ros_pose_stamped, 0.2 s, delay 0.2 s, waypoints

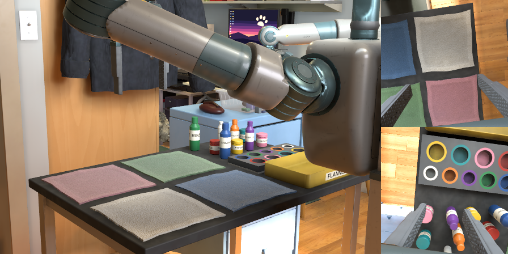R 616 -303 921, -1 1 -100, 2 100 1, 71. L 473 339 1074, 0 0 -100, 0 100 0, 128. Base. Camera -639 1108 1274, 75 -63 -22, -64 -77 1
right_pose: {position: {x: 0.6160, y: -0.3029, z: 0.9205}, orientation: {x: -0.012, y: -1.000, z: -0.003, w: 0.004}}
right_gripper: {position: 0.0710}
left_pose: {position: {x: 0.4729, y: 0.3395, z: 1.0735}, orientation: {x: 0.000, y: -1.000, z: 0.001, w: 0.001}}
left_gripper: {position: 0.1280}
base: {forward: 0.0000, left: 0.0000, turn_left: 0.000}

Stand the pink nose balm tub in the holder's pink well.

right_pose: {position: {x: 0.6727, y: -0.3483, z: 0.8618}, orientation: {x: -0.015, y: -1.000, z: 0.001, w: -0.004}}
right_gripper: {position: 0.0566}
left_pose: {position: {x: 0.4730, y: 0.3395, z: 1.0737}, orientation: {x: 0.000, y: -1.000, z: 0.000, w: 0.001}}
base: {forward: 0.0002, left: 0.0000, turn_left: 0.000}
